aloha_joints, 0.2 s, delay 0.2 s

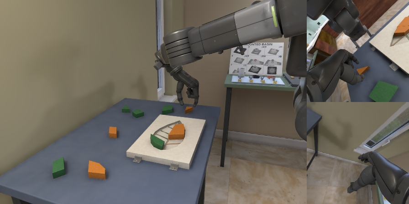R joints 121 109 -109 135 -112 74 -143, 314 -430 1068, 0 0 -100, 98 -17 0, 96, tips 15 -12 123, 21 106 124, 4 106 125, -13 107 122, -28 104 102. L joints 73 -3 -90 52 109 -102 -122, 391 -41 899, -4 0 -100, 100 0 -4, 24, tips 15 -19 124, 15 -74 126, 6 -43 74, -10 -41 66, -21 -39 60. Torso joints 361. Camera 84 748 1201, 49 -81 -33, -86 -51 -3
[1.279, -0.059, -1.576, 0.909, 1.899, -1.782, -2.138, 0.25, 0.015, -0.019, 0.124, 0.015, -0.074, 0.126, 0.006, -0.043, 0.074, -0.010, -0.041, 0.066, -0.021, -0.039, 0.060, 2.115, 1.909, -1.904, 2.348, -1.955, 1.294, -2.494, 1.00, 0.015, -0.012, 0.123, 0.021, 0.106, 0.124, 0.004, 0.106, 0.125, -0.013, 0.107, 0.122, -0.028, 0.104, 0.102, 0.361]

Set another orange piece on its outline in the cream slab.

[1.254, -0.077, -1.586, 0.864, 1.879, -1.771, -2.170, 0.14, 0.015, -0.026, 0.124, 0.015, -0.064, 0.126, 0.006, -0.044, 0.073, -0.010, -0.041, 0.066, -0.021, -0.039, 0.060, 2.115, 1.909, -1.904, 2.348, -1.955, 1.294, -2.494, 1.00, 0.015, -0.012, 0.123, 0.021, 0.106, 0.124, 0.004, 0.106, 0.125, -0.013, 0.107, 0.122, -0.028, 0.104, 0.102, 0.361]
